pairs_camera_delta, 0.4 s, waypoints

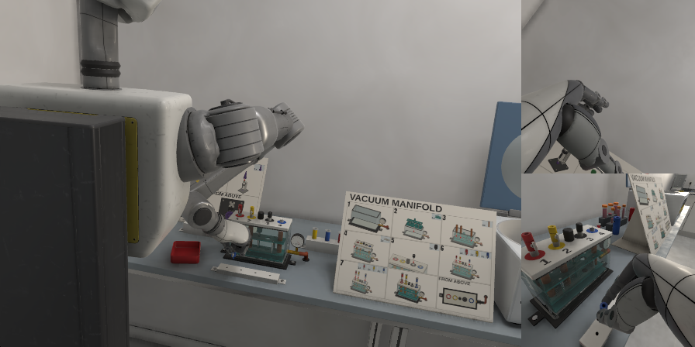R -77 227 1167, -10 68 72, 99 4 10, 1, tips 16 37 134, 17 61 136, 7 47 73, -11 44 64. L -328 -172 1266, 87 10 48, 33 61 -72, 104, tips 9 10 133, 25 -112 135, 7 -113 135, -11 -113 131. Base. Camera 1416, 7 -96 -27

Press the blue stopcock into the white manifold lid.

R: position x=+94 y=-73 z=-3 rotation rx=+0.0 ry=+0.1 rz=-0.1 grip=-1 thumb thumb_x=+0 thumb_y=+6 thumb_z=-2 index index_x=+1 index_y=-7 index_z=-2 middle middle_x=+0 middle_y=+0 middle_z=+0 ring ring_x=+0 ring_y=-1 ring_z=+0 | L: position x=+1 y=+0 z=+0 rotation rx=+0.1 ry=-0.1 rz=+0.1 | base forward=+0 left=+0 turn_left=+0.0
